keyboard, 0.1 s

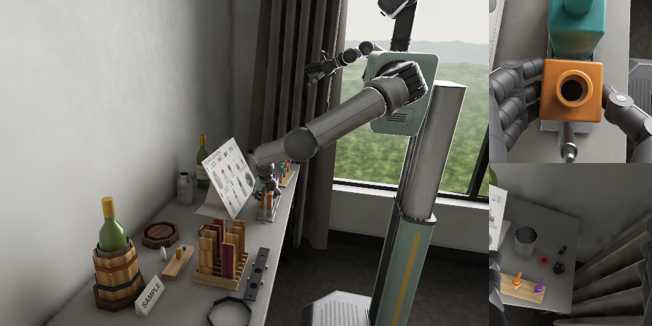R 352 161 1750, -82 50 29, 8 -41 91, 126, tips 0 -75 145, 23 74 147, 0 74 147, -23 74 147. L 124 644 1280, 13 82 56, 97 1 -24, 45, tips 0 32 145, 23 -31 147, 0 -31 147, -23 -30 146. Base. Camera 1533, 1 36 93, 100 -3 0

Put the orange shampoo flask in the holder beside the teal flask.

L> x1 thumb 0 4 0 index 0 -3 0 middle 0 -3 0 ring 0 -3 0
